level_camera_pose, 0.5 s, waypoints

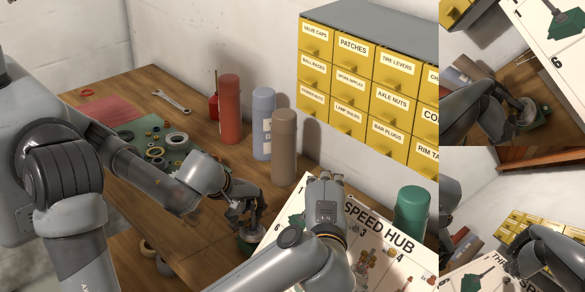R 150 649 815, 16 56 81, 8 -83 55, 12, tips 17 32 124, 25 61 124, 6 61 124, -14 61 121. L 20 820 947, 1 100 1, -70 1 -72, 3, tips 17 -31 108, 25 -57 110, 6 -45 67, -13 -41 59. Base. Camera 1780, -3 54 84, 100 5 0
R538662454516556581508417555012t500500500i500500500m500500500r500500500 L505705487501600501430501428003t500500500i500500500m500500500r500500500 B500500500

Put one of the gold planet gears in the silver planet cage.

Rm500499500 L505705487501600501430501428010t500504500i500494500m500500501r500501501
